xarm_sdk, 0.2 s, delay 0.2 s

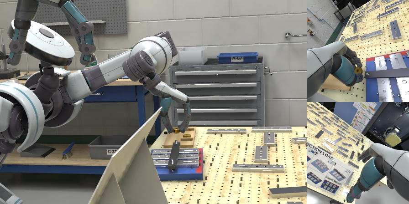R 561 -811 443, 0 0 -100, 100 0 0, 119, tips 21 -14 152, 30 130 154, 6 130 155. L 634 -3 101, -1 1 -100, -87 -50 0, 19, tips 21 -37 153, 34 -76 155, 9 -77 154. Camera 944 -1650 521, -22 96 -19, 97 22 -6
right.set_servo_cartesian([561.4, -811.0, 442.6, -179.9, 0.1, 90.0])
right.set_gripper_position(850)
right.move_thumb(21.3, -13.6, 151.9)
right.move_index(29.9, 129.6, 153.6)
right.move_middle(5.8, 130.3, 154.5)
left.set_servo_cartesian([633.8, -3.2, 101.4, 180.0, 0.6, -60.2])
left.set_gripper_position(139)
left.move_thumb(21.4, -36.9, 152.7)
left.move_index(34.0, -76.3, 154.7)
left.move_middle(9.3, -77.1, 154.5)

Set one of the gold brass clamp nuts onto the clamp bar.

right.set_servo_cartesian([560.7, -809.8, 443.7, -180.0, 0.0, 89.9])
right.move_thumb(21.2, -13.5, 151.9)
right.move_index(30.0, 129.5, 153.6)
right.move_middle(5.7, 130.2, 154.5)
left.set_servo_cartesian([633.3, -24.9, 89.1, 179.9, 0.5, -57.6])
left.set_gripper_position(33)
left.move_thumb(23.3, -59.8, 146.0)
left.move_index(32.0, -65.3, 151.3)
left.move_middle(8.5, -66.8, 149.9)
